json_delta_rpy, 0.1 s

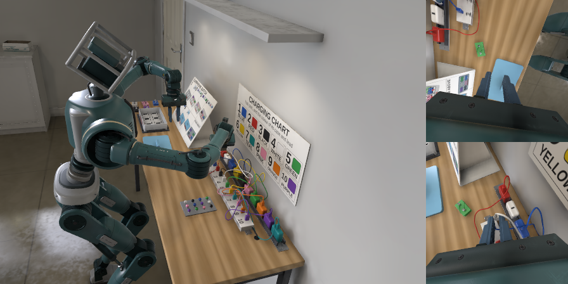R 553 6 124, 16 60 -79, 98 -19 6, 11. L 359 149 227, 1 -6 -100, -100 -1 -1, 26. Base. Camera 54 -1257 910, 30 82 -49, 95 -31 6

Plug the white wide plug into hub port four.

{"right": {"position": {"x": 5.3, "y": 2.0, "z": -9.8}, "rotation": {"roll": 1.6, "pitch": -0.5, "yaw": 2.8}, "grip": 0.00}, "left": {"position": {"x": -7.8, "y": 13.8, "z": 4.2}, "rotation": {"roll": 0.6, "pitch": 0.0, "yaw": 0.0}}}
